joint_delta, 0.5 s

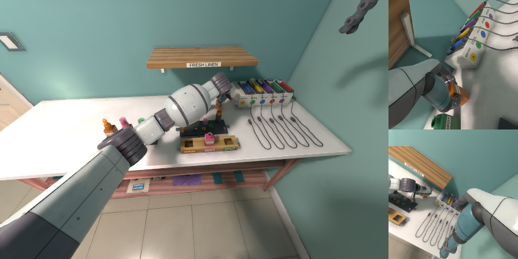R joints 46 108 14 115 103 -76 29, 557 -465 463, 0 0 -100, 100 0 0, 119, tips 21 -14 152, 30 130 154, 6 130 155. L joints 93 3 -64 76 21 -64 23, 898 -235 68, 37 10 -92, -75 62 -24, 33, tips 22 -31 153, 33 -84 154, 9 -84 154. Torso joints 400. Base. Head -5 45. Camera 229 -9 513, 70 -7 -71, -10 -100 0

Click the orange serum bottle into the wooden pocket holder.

R499500500501499501501500 L477631513712592469441486t503465489i498516495m499517494 B500500500
